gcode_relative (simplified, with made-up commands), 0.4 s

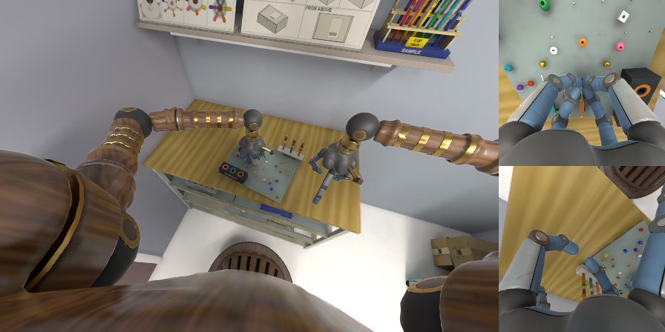R 519 -239 990, 0 0 -100, 32 95 0, 24, tips 0 -21 163, 146 0 157, 0 22 163, -146 0 157. L 608 98 880, 0 -1 -100, -92 -40 1, 6, tips 0 13 177, 12 0 178, 0 -12 178, -12 1 177. Base. Camera 106 12 1620, 53 11 -84, 19 -98 0

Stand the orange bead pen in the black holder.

T1 G91 G1 X0.0 Y0.0 Z0.0 A0.0 B0.0 C0.0 S24.2
T2 G91 G1 X-0.4 Y0.0 Z11.8 A0.0 B0.0 C0.0 S0.0
T2 M100 (ring) 0.6 -1.0 -0.6
